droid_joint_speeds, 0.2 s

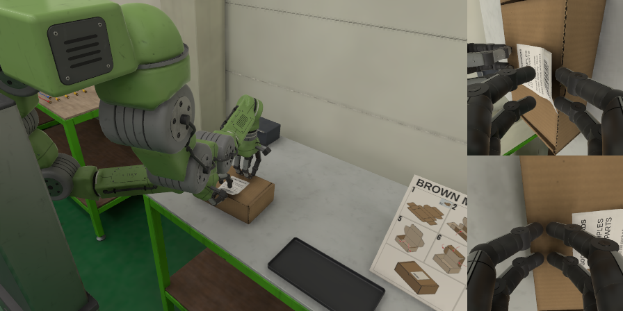R joints -18 28 27 37 36 -112 -124, 600 -25 892, 2 0 -100, -100 1 -2, 2, tips 19 -9 146, 18 9 147, -18 9 147, -18 -9 146. L joints -50 -31 44 83 -19 -75 78, 458 -25 907, 77 0 -64, -64 1 -77, 19, tips 18 18 146, 18 -18 146, -18 -17 146, -18 18 147. Torso joints 791. Base. Camera -230 -597 1614, 67 51 -54, 61 -79 0

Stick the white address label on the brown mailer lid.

[-0.01, -0.10, 0.18, 0.06, 0.10, -0.20, 0.10, 0.88, 0.000, 0.000, 0.000, 0.000, 0.000, 0.000, 0.000, 0.000, 0.000, 0.000, 0.000, 0.000, -0.01, -0.01, 0.00, 0.01, 0.00, -0.01, 0.01, 0.85, 0.000, 0.000, 0.000, 0.000, 0.000, 0.000, 0.000, 0.000, 0.000, 0.000, -0.007, -0.005, 0.000, 0.000, 0.000, 0.00]
